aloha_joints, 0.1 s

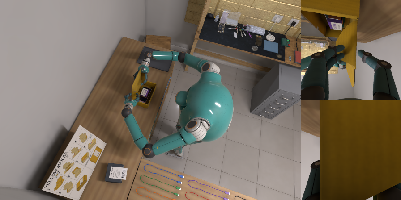R joints 50 45 -29 83 112 -70 -156, 517 -92 169, 2 89 -46, -100 0 -4, 32, tips 0 -26 146, 12 23 146, -12 24 147. L joints 55 47 -42 92 107 -50 -141, 519 28 163, 14 -87 -47, 99 15 1, 32, tips 0 26 145, 12 -24 147, -12 -24 147. Torso joints 482. Base. Camera 199 719 1510, 12 -46 -88, -95 -32 4
[0.952, 0.815, -0.726, 1.599, 1.866, -0.880, -2.455, 0.26, 0.000, 0.026, 0.145, 0.012, -0.024, 0.147, -0.012, -0.024, 0.147, 0.880, 0.792, -0.504, 1.447, 1.960, -1.216, -2.731, 0.26, 0.000, -0.026, 0.146, 0.012, 0.023, 0.146, -0.012, 0.024, 0.147, 0.482, 0.000, 0.000, 0.000]

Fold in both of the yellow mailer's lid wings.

[0.957, 0.808, -0.733, 1.602, 1.854, -0.872, -2.440, 0.26, 0.000, 0.026, 0.145, 0.012, -0.024, 0.146, -0.012, -0.025, 0.147, 0.880, 0.791, -0.504, 1.447, 1.960, -1.216, -2.732, 0.24, 0.000, -0.024, 0.145, 0.012, 0.024, 0.146, -0.012, 0.025, 0.147, 0.482, 0.000, 0.000, 0.000]
